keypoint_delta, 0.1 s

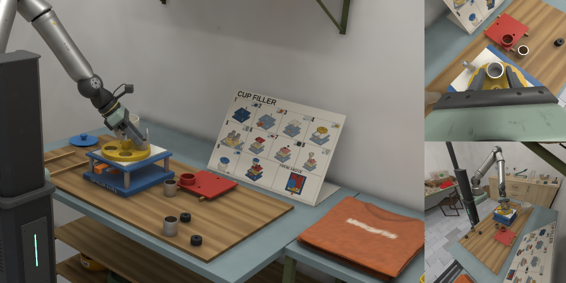R -198 635 1671, 65 76 7, 11 0 -99, 47. Base. Camera 1590, 2 35 94, 100 -5 0

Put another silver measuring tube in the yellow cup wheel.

R489480496502500497500500497 B500500500
